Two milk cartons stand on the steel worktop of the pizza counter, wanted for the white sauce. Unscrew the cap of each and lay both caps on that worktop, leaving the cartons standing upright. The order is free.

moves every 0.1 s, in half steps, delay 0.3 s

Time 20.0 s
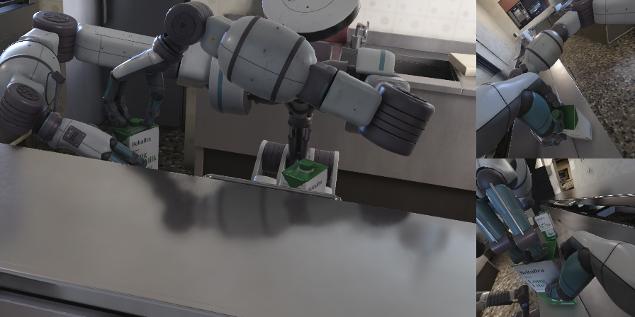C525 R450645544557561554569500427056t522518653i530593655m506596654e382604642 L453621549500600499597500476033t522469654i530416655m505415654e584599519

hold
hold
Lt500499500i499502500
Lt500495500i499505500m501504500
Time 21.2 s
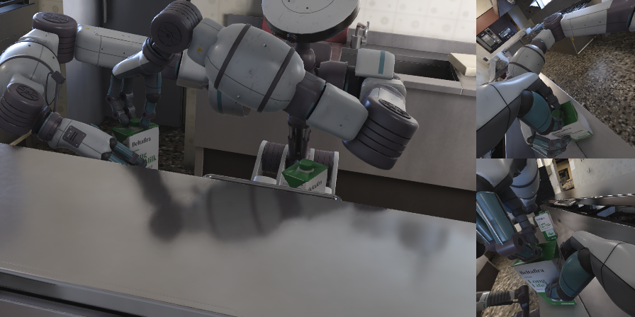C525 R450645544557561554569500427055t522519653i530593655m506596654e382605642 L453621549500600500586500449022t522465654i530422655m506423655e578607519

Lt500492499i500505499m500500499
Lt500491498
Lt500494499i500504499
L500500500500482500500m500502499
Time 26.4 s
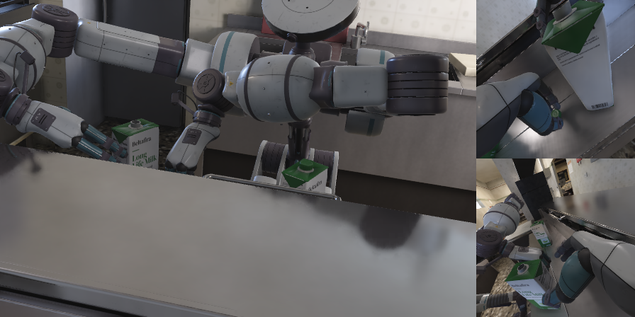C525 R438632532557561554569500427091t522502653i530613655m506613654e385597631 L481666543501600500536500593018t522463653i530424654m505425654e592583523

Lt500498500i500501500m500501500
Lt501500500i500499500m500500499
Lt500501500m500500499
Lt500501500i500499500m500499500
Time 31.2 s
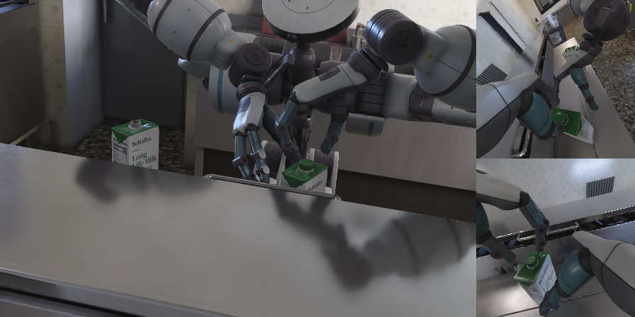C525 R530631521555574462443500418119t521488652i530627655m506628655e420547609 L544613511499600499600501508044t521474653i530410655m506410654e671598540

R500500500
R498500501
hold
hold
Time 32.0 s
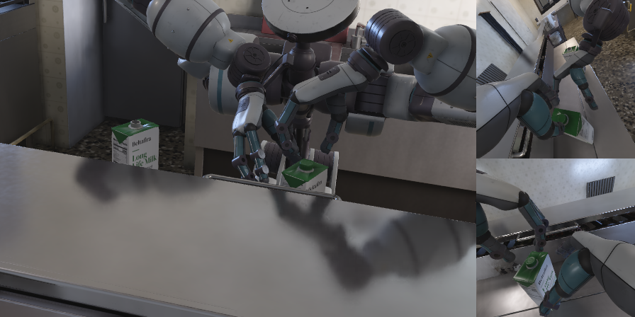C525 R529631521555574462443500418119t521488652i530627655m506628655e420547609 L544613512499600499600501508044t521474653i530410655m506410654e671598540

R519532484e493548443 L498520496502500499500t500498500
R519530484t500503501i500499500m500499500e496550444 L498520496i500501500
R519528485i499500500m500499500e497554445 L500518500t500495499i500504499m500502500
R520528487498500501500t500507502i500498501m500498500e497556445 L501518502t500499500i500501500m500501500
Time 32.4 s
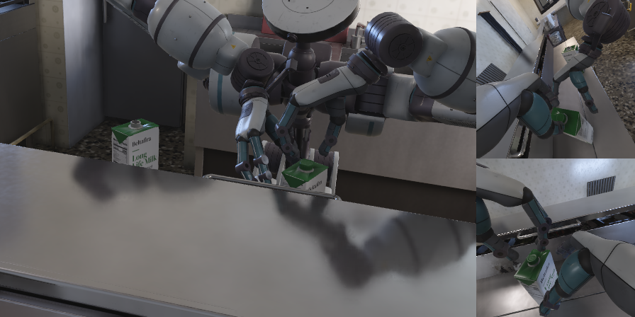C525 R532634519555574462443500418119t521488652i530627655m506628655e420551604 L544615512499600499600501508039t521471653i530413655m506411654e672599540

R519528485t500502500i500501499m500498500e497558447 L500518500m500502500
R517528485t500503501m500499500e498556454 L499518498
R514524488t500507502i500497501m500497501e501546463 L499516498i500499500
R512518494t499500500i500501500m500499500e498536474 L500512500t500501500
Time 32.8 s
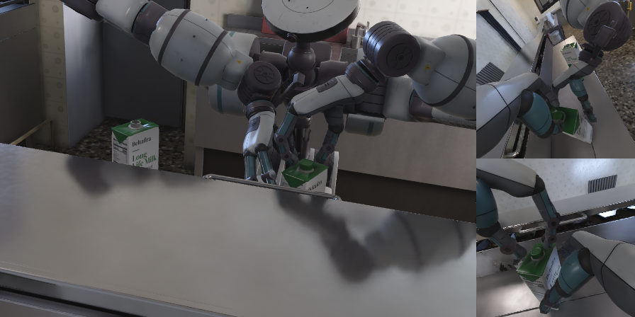C525 R536640516554575462443499418113t522492654i530624655m506627655e419562592 L543619512500600500600500508035t521469653i530415654m506412654e672600540

Rt500497499e497524486
Ri500502499
Ri500505499
Rt500503501i500503499m500498500
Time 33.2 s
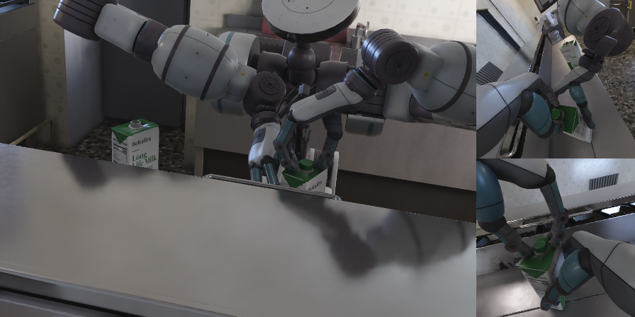C525 R539645514555575462443499418109t521495654i530623656m506625655e419572584 L543622511500600500600500508037t521470653i530414655m506413654e673602540

Rt500509502i500499500m500496500
Rt500515503i500493502m500494500
Rt500497499i500501499m500499500
R499500498i500500499m500498500
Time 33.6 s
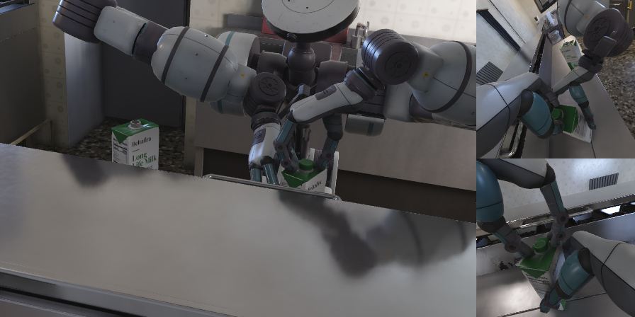C525 R539645514555574462443499418109t522494654i530624655m506623655e419573583 L543622511500600500600500508037t521471653i530413655m506413654e673602540

Ri500506498m500495500
Rm500495500
Rm500495500
Rt500499500m500495500
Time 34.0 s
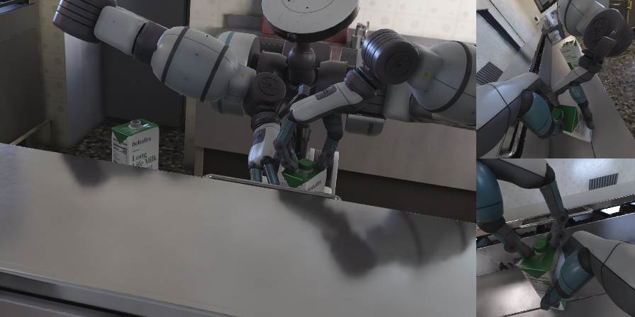C525 R539645513555574462443500418106t521494654i529620656m506620655e419573583 L543622511500600500600500508037t521471653i530413655m506413654e673602540

Rm500495500
Rm500495500
Rt500501500m499500500
Rt500507502i501500500m500498500
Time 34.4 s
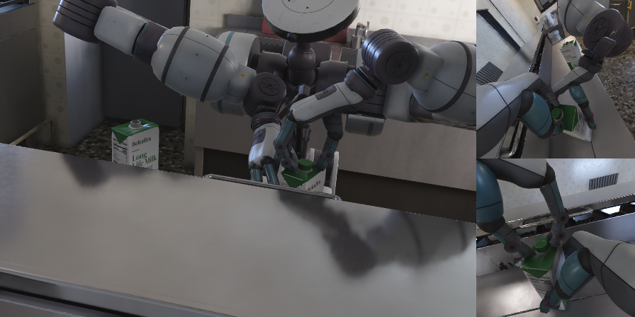C525 R539645513555574462443500418107t521491653i529624655m506614655e419573583 L543622511500600500600500508037t521471653i530413655m506413654e673602540

Rt500512503i500496501m500497500
Rt500514503i500495502m500495500
hold
hold
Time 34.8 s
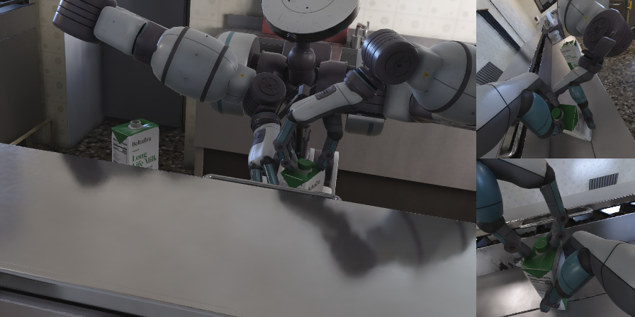C525 R539645513555574462443500418103t521494654i529623656m506613655e419573583 L543622511500600500600500508037t521471653i530413655m506413654e673602540

Rm500493499
Rt500505500
hold
hold
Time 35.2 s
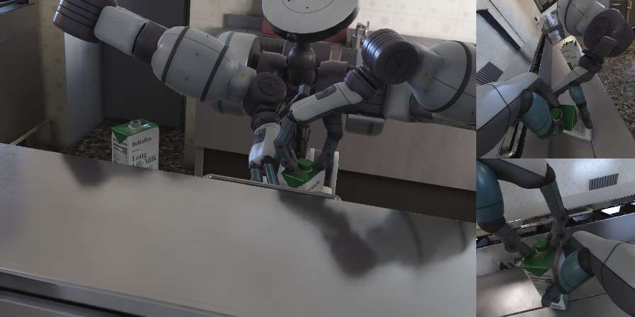C525 R539645514555574462443499418095t521500656i529619656m506613655e419573583 L543622511500600500600500508037t521471653i530413655m506413654e673602540

Rt501505501i500498501m500493500
Rt501505501i500497501
Rt501506500 L497500499
L495500498
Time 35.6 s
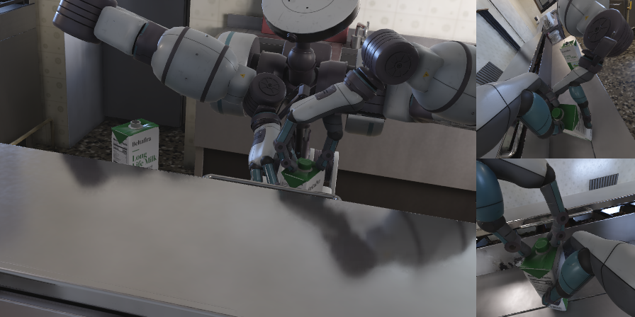C525 R539645513555574462443499418092t521502655i529618657m506610654e419573583 L543622511500600500600500508037t521471653i530413655m506413654e673602540

Ri500498500 L494502497t500497500i500504500m500503500
Rt500506501i500498500 Lt500495500i500505500m500504500
Rt501507501m500494500 L500500500i500505500m500505500
Ri500499499 Lt500496500i500505500m500505500
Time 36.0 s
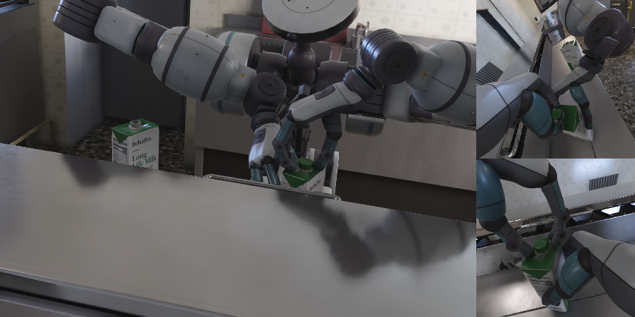C525 R539645513555574462443499418090t521502655i529616657m506609655e419573583 L542622511500600500600500508036t521470653i530414655m506414654e672602539

Rm500494499 Lt500496500i500505500m500505500
Lt500496500i500505500m500505500
Rt500507500 Lt500501500i500503500m500505500
Rt500508500 Li500500499m500505500
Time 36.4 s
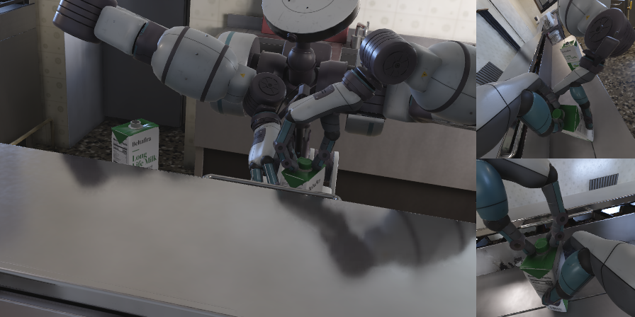C525 R539645514555574462443499418089t521502655i529614657m505609655e419573583 L543622511500600500600500508026t521466653i530420655m506419654e672602539

Ri500499500 Lm500505500
Rt500509501i500498500m501493500 Lm500505500
Li500499500m500505500
Lm500505500
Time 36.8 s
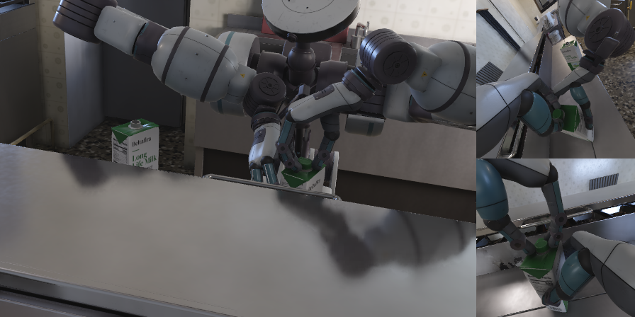C525 R539645514555574462443499418088t521502654i529614656m505608654e419573583 L542622511500600500600500508023t521466653i530421655m506425654e672602539

Rt500509500 Li500499500m500505500
Lt500498500m500500499
Lt501493499i499502500m500500499
Rt501510501i500499500m500492499 Lt501491498i499503499m500500499
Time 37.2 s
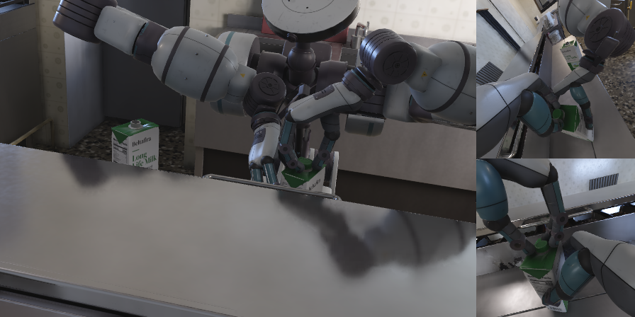C525 R539645514555575462443499418088t521502654i529612656m506608655e419573583 L542622511500600500600500508021t521467653i530420654m506431655e672602539

Rt501511501 Lt501493498m500502499
Lt500494499i500504499m500503499
Ri500499500 Lt500493499i500506499m500504499
Lt500492499
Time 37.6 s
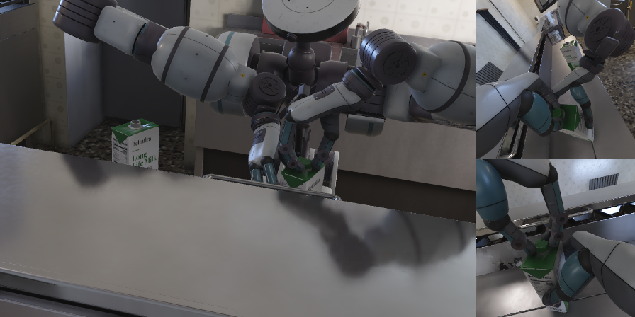C525 R539645514555575462443499418087t521502654i529612656m506608655e419573583 L543622511500600500600500508018t521464653i530421654m506430654e672602539

hold
Lt500496499i500503499m500501499
Lt500500499i500499500m500499500
Lt500501500
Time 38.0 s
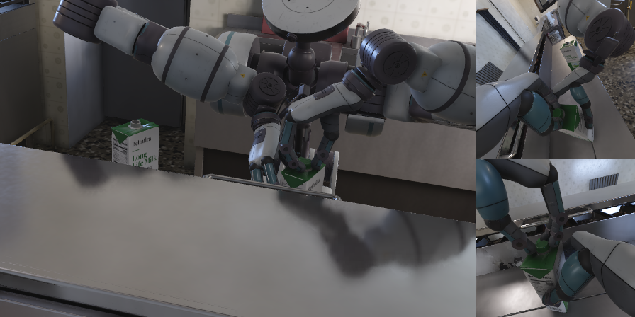C525 R539645514555575462443499418087t521503654i529611656m505608655e419573583 L543622511500600500600500508017t521463653i530421654m506432654e672602539

Lt500501500i500499500m500499500
R500500500 Lt500501500i500499500m500499500
Lt500501500i500498500m500498500
Lt500505500i500495500m500495500
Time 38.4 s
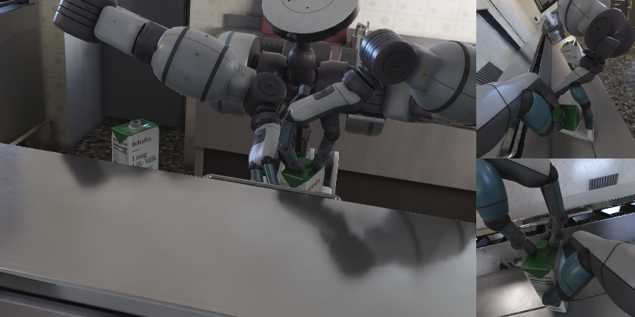C525 R539645514555575462443499418087t521503654i529611656m505608655e419573583 L542622511500600500600500508020t521465653i530420654m506430654e672602539

Lt500504500i500496500
Li500498500m500495500
Lt501500500m500494500
Lt501498500i500502500m500492500
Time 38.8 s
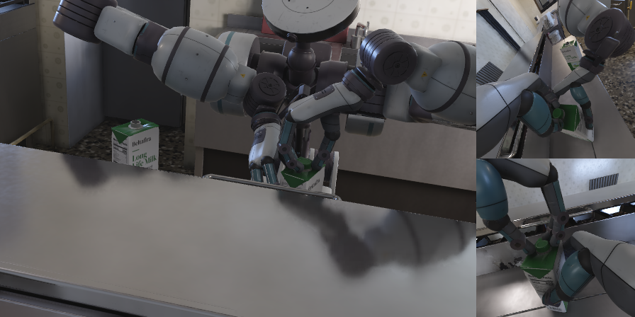C525 R539645514555575462443499418086t521503654i529611656m505608655e419573583 L543622511500600500600500508027t521469653i530416654m506426654e672602539

hold
Li500501500
hold
L501500502m500499500
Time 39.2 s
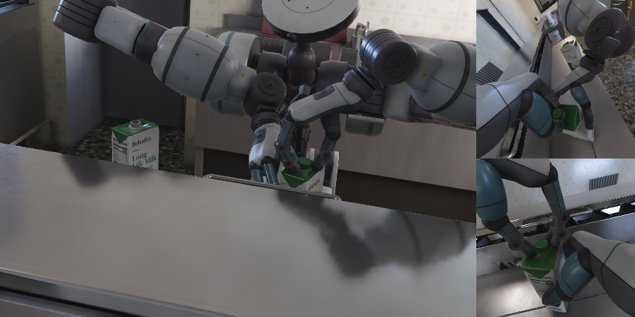C525 R539645514555575462443499418086t521503654i529611656m505608655e419573583 L543622511500600500600500508030t521468653i530416654m506420654e672602539

L500500504
L500500504t500497500i500503500m500503500
L501500502t500495500i500504500m500504500
Li500504500m500504500
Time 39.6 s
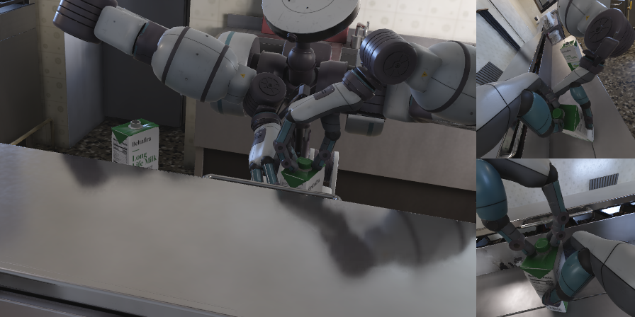C525 R539645514555575462443499418086t521503654i529611656m505608655e419573583 L543622511500600500600500508030t522467653i530417654m505417654e672602539

Lt500496500i500505500m500504500
Lt500501500i500499500m500504500
Li500499500m500504500
L500502500m500505500
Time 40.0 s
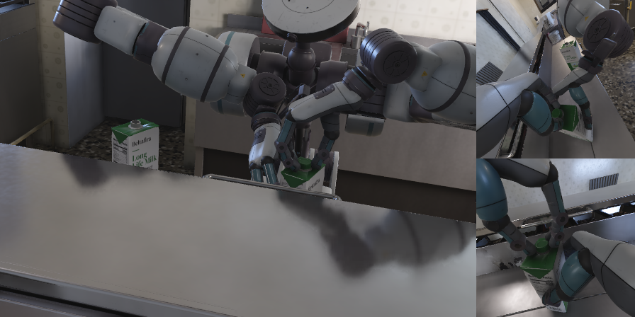C525 R539645514555575462443499418086t521503654i529611656m505608655e419573583 L543622512500600500600500508023t522464653i530420655m506421654e672602540

Lm500505500
Lm500505500
Lt500497500i500502500m501500500
Lt500493499i500504499m500500499
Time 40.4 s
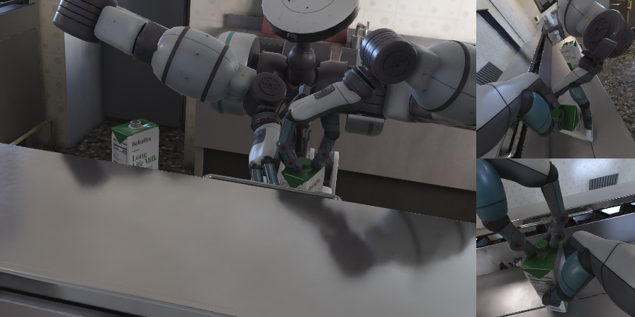C525 R539645514555575462443499418087t521503654i529611656m505608655e419573583 L543622512500600500600500508022t522465653i530419655m505426654e672602540

Lt500491498i500506499m500501499
Lt500494499i500504499
Lt501494499i500505499m500503499
Lt501493498
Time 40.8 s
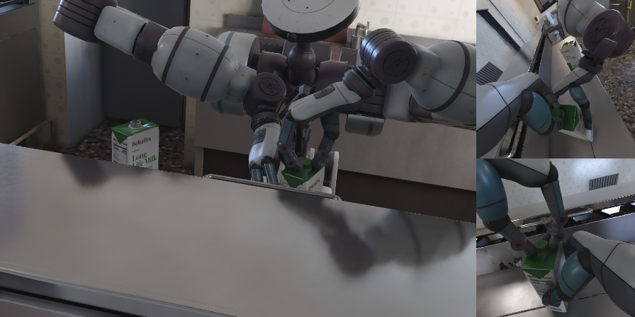C525 R539645514555575462443499418087t521503654i529611656m505608655e419573583 L543622512500600500600500508020t521464653i530421655m506426654e672602540

Lt501492498i500506498
Lt501490498i500507498m501505499
Lt502485496i499511497m501506498
Lt502481495i499512496m501507497
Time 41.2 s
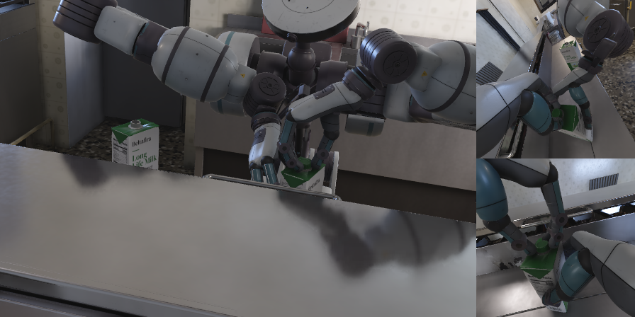C525 R539645514555575462443499418087t521503654i529611656m505608655e419573583 L543622512500600500600500508019t521463653i530421655m505427654e672602540

L500500500502492499500i499513496m500507497
L500500500502474499500
L500500500500452500500
L500500500497430499500t504478493i500514496m501507497e516460523
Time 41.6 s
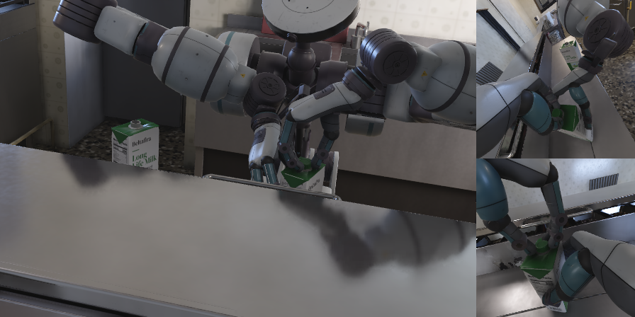C525 R539645514555575462443499417087t521502654i529611656m505608655e419573583 L543622512500600500600500509017t521462653i530422654m506428654e672602539

L500502500500418500500t506476492i500515495m501508496
L500502500500414500500t508473491i499516495m501510496
L499502498498412501500t511473491i499514495e474464493
L499502498497418499500t513473491
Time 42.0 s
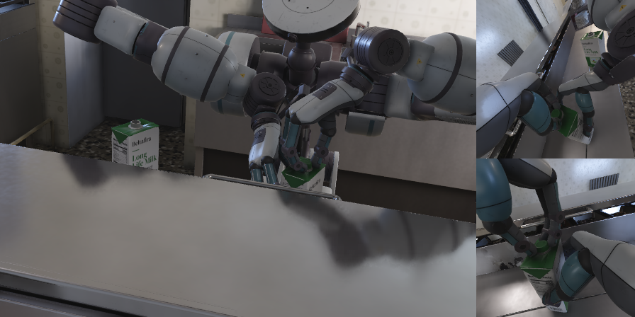C525 R539645514555574462444499417087t520503654i529611656m506608655e418573583 L543622512500600501584499554016t516462653i531425654m506427654e674594543

L499502498499430498500t514473491
L499502498499456498500
hold
Li498517494
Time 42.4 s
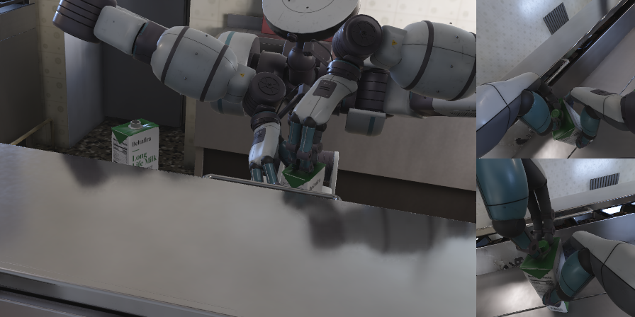C525 R539645514555574462444499417087t520503654i529611656m506608655e418573583 L543622512500600501546499589016t518462653i531424654m506428655e670589542

hold
L499502498498498501500t505475492i498516495m500508497
L497502499500480500500t504479494i499513496m500506497
L500502500500456500500t503483495i499511496m500504498
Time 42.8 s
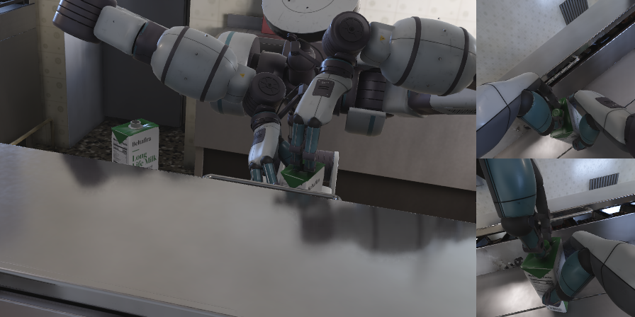C525 R539645514555575462444499417086t521503654i529611656m505608655e418573583 L543622512500600501534499594015t523462653i531422654m506429654e666585541

L499502498500432500500t502485496i499510497
L497502499499416498500t502486496m501503498e421448478
L497502499499410498500t502488497i500508498m501503499
L497502499501408497500t502490497i500507498m501502499e408452480
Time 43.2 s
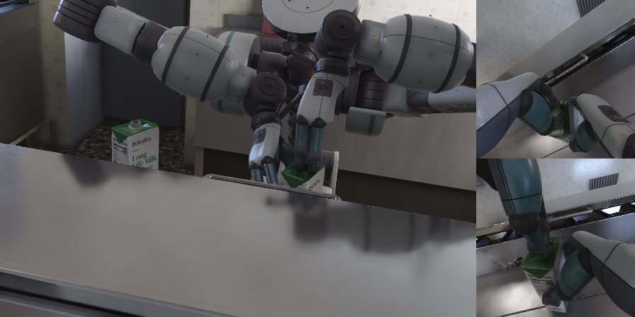C525 R539645514555575462444499417086t521503654i529611656m505608655e419573583 L543622512499600501512499599016t524462653i530422655m505429654e663583539

L499502498501408497500e408450487
L500502500500408496500t501490498e412424509
L498502501500418496500e424416523
L498500501501432497500t501491498i499506499e439430525
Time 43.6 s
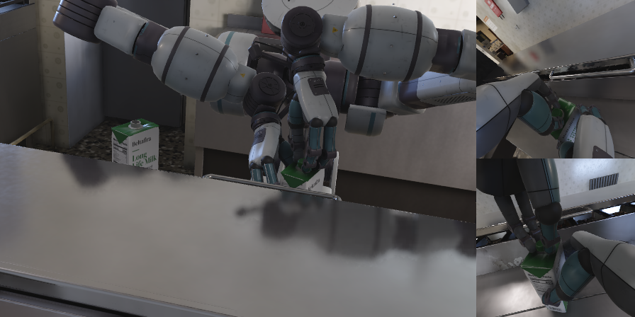C525 R539645514555575462444500417086t522503654i529611656m505608655e419573583 L543622512498600501442498581017t523463653i530422655m506429654e642570535

L499500498499458498500t501496499i500502500m500501500
L501500497499484498500t500500499i500500499m500500499
Lt500501500i500500499m500499500
L502502499i500499500
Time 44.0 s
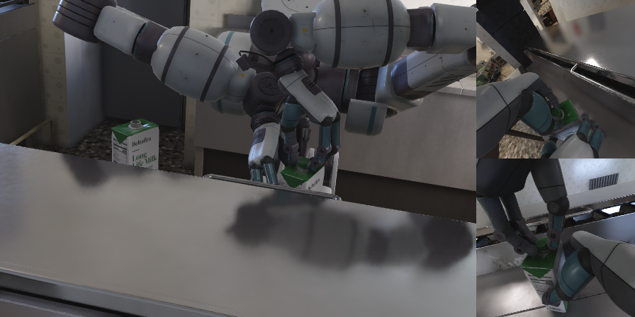C525 R539645514555574462444499417086t522503654i529611656m505608655e419573583 L542621512499600500410500544018t523463653i530422655m506428654e629557539

Lt501501500i500499500m500499500
Lt501502500i500497500m500497500
Lt500506500i500494500m500491500
Lm500487500
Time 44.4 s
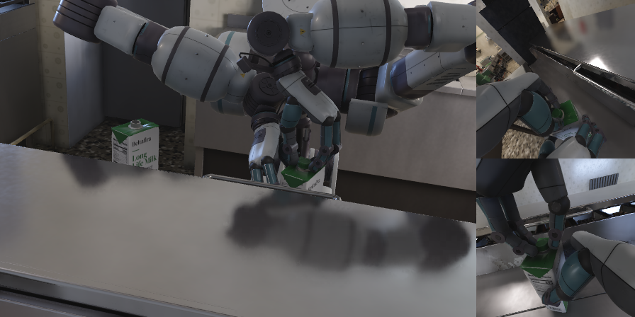C525 R539645514555575462443499418086t522503654i529611656m505608655e419573583 L543622512500600500410500543021t523465653i530421654m506428654e629557539

Lt499503500i500497501m500490501
Lt499499500m500495501
Rt499510500 L500500500500520500500i500501500e514498506
L499500498500548500500
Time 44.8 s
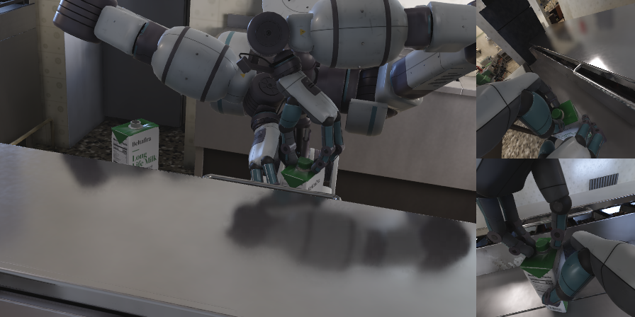C525 R539645514555575462443499418086t522503654i529611656m505608655e419573583 L543622512500600500410500543034t523470653i530415655m506418654e629557539

L500500500501572502500
L500500500501586502500e577526510
Rt499511500i500499499m501491499 L502500499500594500500
L500498500498596501500e599544516
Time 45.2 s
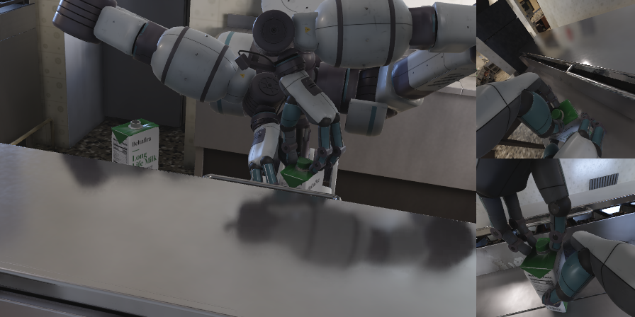C525 R539645514555574462443499418086t521503654i529611656m505608655e419573583 L542622512500600500428500569033t522469653i530416655m506415655e636559540

L500500500499596503500
Rt500513500i500498500m501489499 L500498500501596502500e601564517
L500500500501596502500
L500498500500596504500e583574518
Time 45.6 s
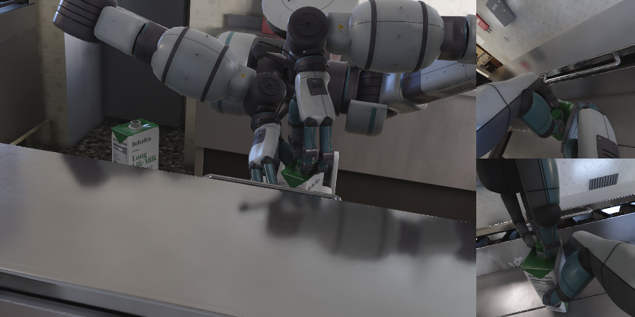C525 R539645514555574462443499418086t520503653i529609655m506608654e419573583 L542622512501600500481500598033t522469653i530416655m506415655e649564542

L501500502500594504500
L503498501502590504500e552564509
Rt501514501m500489499 L502500499501588502500
L500500500502586504500e517552493
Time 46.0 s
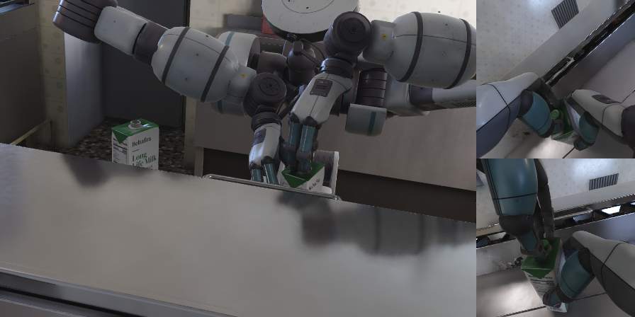C525 R539645514555574462443499418085t520503653i529608656m506607655e419573583 L542622512501600500549499587033t522469653i530416655m506415655e668578545

L500500500502580504500
L501498497501572502500
L501500497503556501500
L500500500503530501500
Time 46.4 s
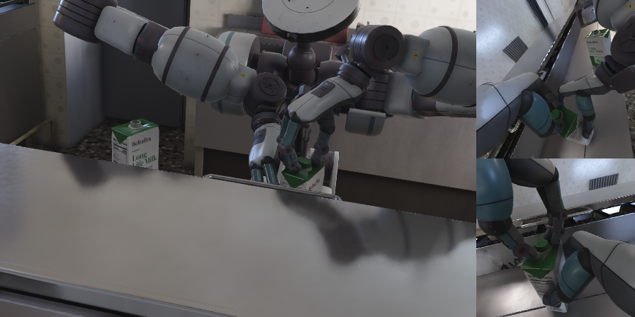C525 R539645514555575462443499418085t520503653i529608656m506607655e419573583 L542622513501600500592499540033t522469653i530416655m506415655e675590545

hold
hold
hold
Lt499497500i500503500m500503500
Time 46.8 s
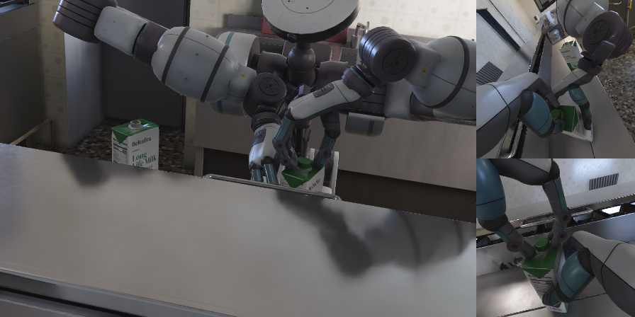C525 R539645513555575462443499418085t521503653i529608656m506607655e419573583 L543622512500600500600500508033t522469653i530416655m506415655e673597541

Lt499495500i500505500m500505500
Lt500495500i500505500m500505500
Lt500495500i500505500m500505500
Lt500495500i500505500m500505500
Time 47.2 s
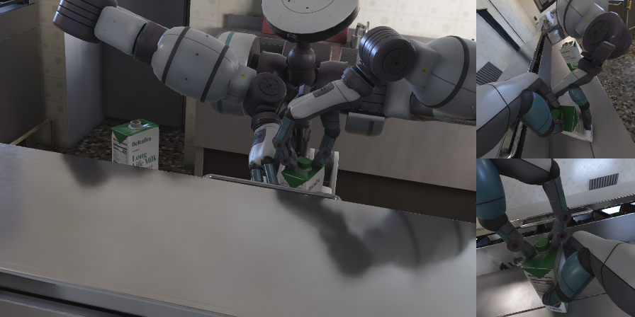C525 R539645514555575462443499418085t521503653i529608656m506607655e419573583 L543622513500600500600500508031t521468653i530417655m506416655e673597541

Lt500500499i500506500m500505500
Lt500501500i500501500m500505500
Lt500495499i500503499m500501499
Lt501490498i499504498
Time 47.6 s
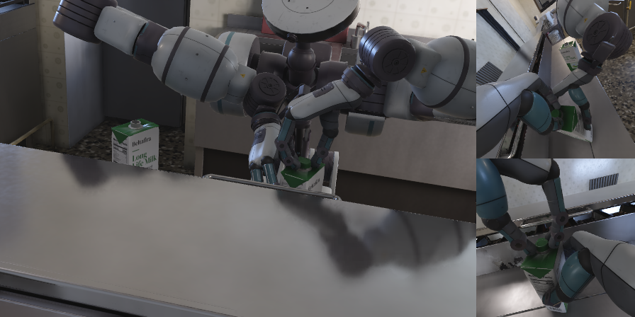C525 R539645514555575462443499418085t521503653i529608656m506607655e419573583 L543621513500600500600500508021t521463654i530422655m506422655e673597541

Rt502514501 Lt501489498i499505498m500500499
L499500498500490500500m500502499e504486507
L499500498500464500500
L498500501500440500500
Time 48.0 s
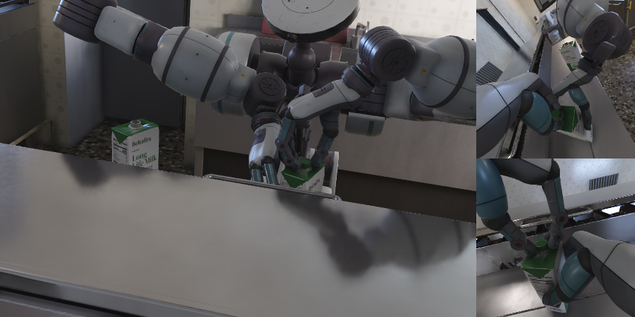C525 R539645514555575462443499418085t521503653i529608656m506607655e419573583 L543621513500600500600500508020t521463653i530423655m506423654e673597541

L499500503500424500500t501491498i500506499m500503499
Rt499514500i500499500 L500500500500416500500t502490497i500507498
L499502498500414500500t502489497e482474496
L497502499497414499500e458504468
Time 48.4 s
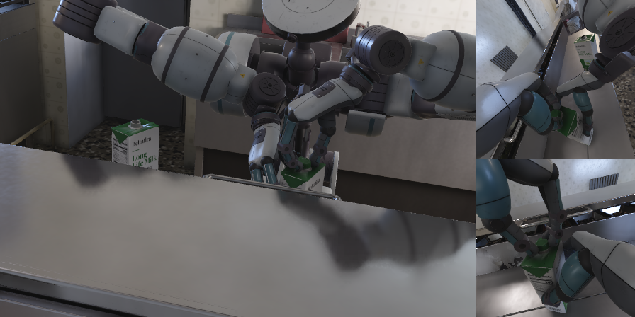C525 R539645514555575462443499418084t522503654i529608656m506607655e419573583 L542622512501600501592499538019t521462653i530423655m506423654e675593544

L496502497499410498500e441502456
L498502496499404498500
L498500496499398498500
L499500498498396496500e402436472
